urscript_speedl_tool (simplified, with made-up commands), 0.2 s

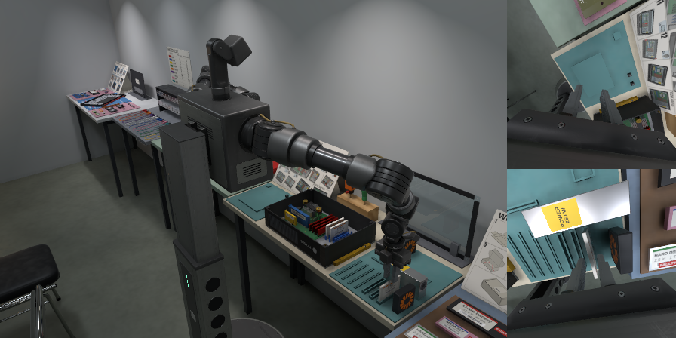R 399 957 1146, 0 100 0, 56 0 -83, 22. L -64 822 1914, 0 100 0, 100 0 -8, 33. Base. Camera 1054, -3 42 91, 100 7 0

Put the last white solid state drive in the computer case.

right: speedl(in_tool([-0.007, -0.002, 0.096, 0.00, 0.00, -0.05]), a=5)
right: rq_move(203)
left: speedl(in_tool([0.000, 0.000, 0.000, 0.00, 0.00, 0.00]), a=5)
left: rq_move(177)
set_base([0.000, 0.000, 0.00])
